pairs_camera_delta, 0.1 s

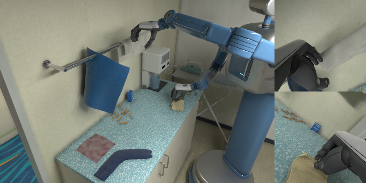R 339 70 1788, -33 74 59, -86 -49 13, 2, tips 23 51 177, 31 75 179, 6 74 179, -18 70 173, -39 73 155. L 29 -334 1329, -36 67 65, 77 60 -19, 62, tips 21 -24 177, 30 -108 178, 5 -108 178, -18 -109 173, -39 -112 155. Camera 1034, 0 -86 -51

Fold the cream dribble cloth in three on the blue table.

R: position x=+11 y=+4 z=-2 rotation rx=+2.0 ry=-2.4 rz=+4.1 grip=-2 thumb thumb_x=+0 thumb_y=+15 thumb_z=-4 index index_x=-1 index_y=-10 index_z=-4 middle middle_x=+1 middle_y=-5 middle_z=-3 ring ring_x=+0 ring_y=+0 ring_z=+0 little little_x=+0 little_y=+0 little_z=+0 | L: grip=-1 thumb thumb_x=+0 thumb_y=+0 thumb_z=+0 index index_x=+0 index_y=+0 index_z=+0 middle middle_x=+0 middle_y=+0 middle_z=+0 ring ring_x=+0 ring_y=+0 ring_z=+0
